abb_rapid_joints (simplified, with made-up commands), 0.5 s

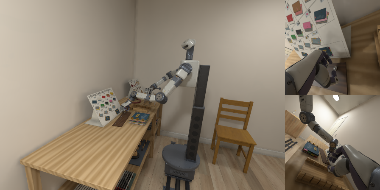R joints 61 48 -99 95 4 27 53, 479 -38 161, 12 64 -76, 13 75 65, 14, tips 15 32 124, 24 62 125, 7 61 125, -10 40 66, -21 39 59. L joints 30 18 -32 68 -3 -68 63, 646 266 22, 0 0 -100, -82 -58 0, 14, tips 18 -26 107, 17 -67 108, 6 -43 74, -10 -40 66, -21 -39 60. Torso joints 799. Base. Camera 41 1583 590, 29 -93 -25, -95 -31 5
T_ROB_R: MoveAbsJ [60.7,47.5,-98.9,94.8,3.9,27.4,52.6], v10, fine, tool0;
T_ROB_R: g_MoveTo 14.4;
T_ROB_R: Set_thumb [14.8,31.9,124.1];
T_ROB_R: Set_index [23.7,61.5,125.1];
T_ROB_R: Set_middle [6.8,61.1,125.1];
T_ROB_R: Set_ring [-10.2,40.3,65.8];
T_ROB_R: Set_little [-21.1,39.5,59.3];
T_ROB_L: MoveAbsJ [30.4,18.2,-32.2,68.1,-2.7,-68.4,63.0], v10, fine, tool0;
T_ROB_L: g_MoveTo 13.9;
T_ROB_L: Set_thumb [17.5,-26.4,106.8];
T_ROB_L: Set_index [17.5,-67.3,107.8];
T_ROB_L: Set_middle [6.0,-43.4,73.9];
T_ROB_L: Set_ring [-10.1,-40.1,65.9];
T_ROB_L: Set_little [-21.2,-39.4,59.6];
Set_torso [798.8];
Set_base [0.0,0.0,0.0];

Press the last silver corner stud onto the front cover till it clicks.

T_ROB_R: MoveAbsJ [60.7,47.5,-99.0,94.7,3.9,27.4,52.6], v10, fine, tool0;
T_ROB_R: g_MoveTo 14.2;
T_ROB_R: Set_thumb [14.6,31.7,123.9];
T_ROB_R: Set_middle [6.8,61.0,125.1];
T_ROB_R: Set_ring [-10.3,40.2,65.8];
T_ROB_R: Set_little [-21.0,39.6,58.9];
T_ROB_L: MoveAbsJ [30.5,17.1,-32.5,63.9,-3.8,-64.8,63.9], v50, fine, tool0;
T_ROB_L: g_MoveTo 6.5;
T_ROB_L: Set_thumb [17.5,-31.4,106.8];
T_ROB_L: Set_index [18.5,-60.4,107.9];
T_ROB_L: Set_middle [5.8,-43.3,74.0];
T_ROB_L: Set_ring [-10.2,-40.1,65.7];
T_ROB_L: Set_little [-21.4,-39.5,59.4];
Set_base [-0.2,0.1,0.0];
